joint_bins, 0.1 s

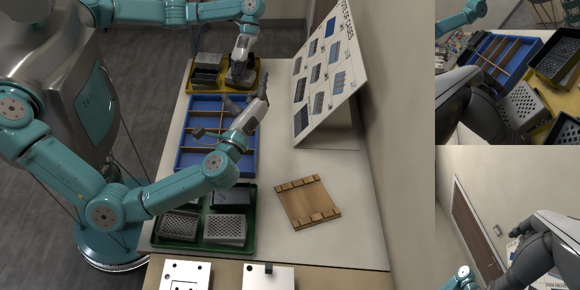R joints 53 21 -23 77 125 -49 -5, 597 -68 267, -21 98 0, 88 19 43, 69, tips 16 -12 123, 16 101 125, 6 43 74. L joints 70 31 -40 58 88 -102 -85, 555 245 54, 0 0 -100, 27 96 0, 48, tips 15 -4 125, 15 -90 125, 6 -44 74. Torso joints 267. Base. Camera 647 -716 826, -13 63 -76, 99 11 -8

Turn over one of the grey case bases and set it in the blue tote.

128 128 128 128 128 128 128 147 128 132 128 128 124 128 128 128 128 128 128 128 128 128 128 128 111 128 127 128 128 129 128 128 128 128 128 128 128 128
